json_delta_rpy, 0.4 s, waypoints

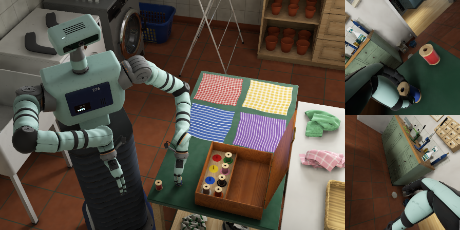R 404 4 270, 0 0 -100, 100 0 0, 81, tips 13 -10 103, 18 89 104, 3 90 105. L 326 283 38, 0 1 -100, -87 50 0, 25, tips 13 -21 105, 18 -58 105, 3 -58 105. Base. Camera 1386 -110 1550, -68 25 -69, 39 92 -5

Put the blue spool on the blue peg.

{"right": {"position": {"x": -0.1, "y": 0.0, "z": 0.0}}, "left": {"position": {"x": 6.1, "y": 10.9, "z": 103.4}, "grip": 0.12, "thumb": {"thumb_x": 0.7, "thumb_y": -9.6, "thumb_z": -3.0}, "index": {"index_x": 0.2, "index_y": 5.7, "index_z": -0.9}, "middle": {"middle_x": 0.5, "middle_y": 5.0, "middle_z": -1.3}}}
